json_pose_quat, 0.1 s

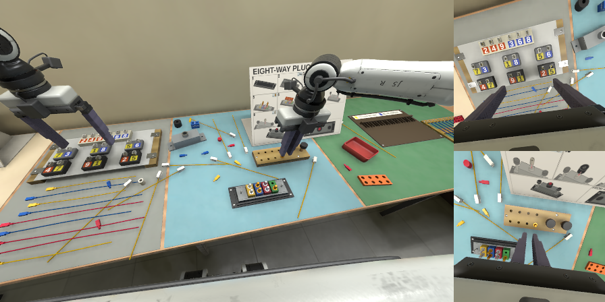R 460 -244 86, -1 0 -100, 8 -100 0, 15. L 510 390 147, 0 0 -100, 0 -100 0, 128. Base. Head -6 50. Camera 147 -8 485, 64 -6 -76, -10 -100 0
{"right": {"position": [0.460, -0.244, 0.086], "rotation": [0.002, -0.999, -0.040, 0.004], "gripper": 0.015}, "left": {"position": [0.510, 0.390, 0.147], "rotation": [0.000, -1.000, 0.000, 0.000], "gripper": 0.128}, "base": [0.000, 0.000, 0.000], "head": [-0.100, 0.870]}

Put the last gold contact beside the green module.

{"right": {"position": [0.482, -0.256, 0.058], "rotation": [-0.001, -0.999, -0.041, 0.000]}, "head": [-0.098, 0.870]}
